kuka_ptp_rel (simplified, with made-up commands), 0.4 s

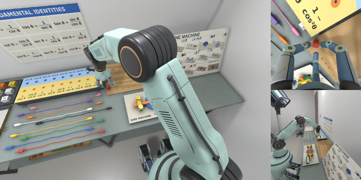R joints -28 37 78 -6 55 92, 500 276 56, 0 0 -100, 49 -87 0, 32, tips 0 -24 146, 21 12 147, -21 12 147. Torso joints 199. Base. Camera 45 194 635, 53 -13 -84, -24 -97 0

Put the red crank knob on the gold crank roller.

PTP_REL {A1 0.15, A2 1.56, A3 0.64, A4 -0.15, A5 -2.21, A6 0.13}
GRIP(26.1)
SET_thumb({thumb_x 0.0, thumb_y 4.5, thumb_z -0.5})
SET_index({index_x -4.3, index_y -2.1, index_z -0.1})
SET_middle({middle_x 5.4, middle_y -2.7, middle_z 0.2})
